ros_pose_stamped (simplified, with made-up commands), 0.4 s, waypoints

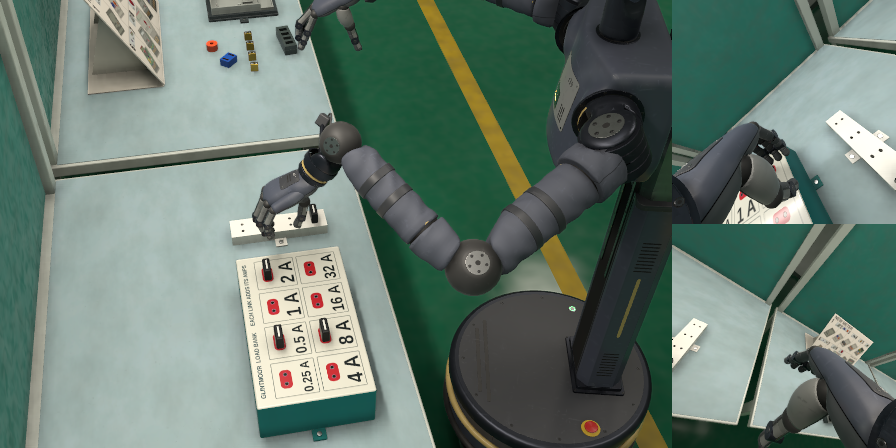R 595 -115 296, 0 0 -100, 100 0 0, 96, tips 15 -12 123, 21 106 124, 4 106 125, -13 107 122, -28 104 102. L 650 269 148, 0 1 -100, -98 -19 -1, 35, tips 15 -22 124, 21 -71 125, 3 -72 125, -13 -72 121, -28 -73 109. Camera 462 1414 1279, 6 -71 -70, -100 -8 0
right_pose: {position: {x: 0.5950, y: -0.1153, z: 0.2962}, orientation: {x: -0.707, y: -0.707, z: 0.000, w: 0.000}}
right_gripper: {position: 0.0960}
right_thumb: {thumb_x: 0.0149, thumb_y: -0.0120, thumb_z: 0.1231}
right_index: {index_x: 0.0211, index_y: 0.1056, index_z: 0.1242}
right_middle: {middle_x: 0.0039, middle_y: 0.1063, middle_z: 0.1253}
right_ring: {ring_x: -0.0126, ring_y: 0.1067, ring_z: 0.1216}
right_little: {little_x: -0.0282, little_y: 0.1043, little_z: 0.1022}
left_pose: {position: {x: 0.6504, y: 0.2694, z: 0.1484}, orientation: {x: -0.771, y: 0.637, z: 0.002, w: 0.005}}
left_gripper: {position: 0.0347}
left_thumb: {thumb_x: 0.0145, thumb_y: -0.0219, thumb_z: 0.1239}
left_index: {index_x: 0.0207, index_y: -0.0714, index_z: 0.1249}
left_middle: {middle_x: 0.0034, middle_y: -0.0719, middle_z: 0.1252}
left_ring: {ring_x: -0.0127, ring_y: -0.0721, ring_z: 0.1214}
left_little: {little_x: -0.0279, little_y: -0.0734, little_z: 0.1090}

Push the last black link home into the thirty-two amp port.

right_pose: {position: {x: 0.5949, y: -0.1151, z: 0.2962}, orientation: {x: -0.707, y: -0.707, z: 0.000, w: 0.000}}
left_pose: {position: {x: 0.6210, y: 0.1650, z: 0.1300}, orientation: {x: -0.784, y: 0.620, z: 0.001, w: 0.001}}
left_gripper: {position: 0.0351}
left_thumb: {thumb_x: 0.0147, thumb_y: -0.0212, thumb_z: 0.1238}
left_index: {index_x: 0.0207, index_y: -0.0713, index_z: 0.1249}
left_middle: {middle_x: 0.0028, middle_y: -0.0726, middle_z: 0.1253}
left_ring: {ring_x: -0.0126, ring_y: -0.0722, ring_z: 0.1214}
left_little: {little_x: -0.0277, little_y: -0.0732, little_z: 0.1088}
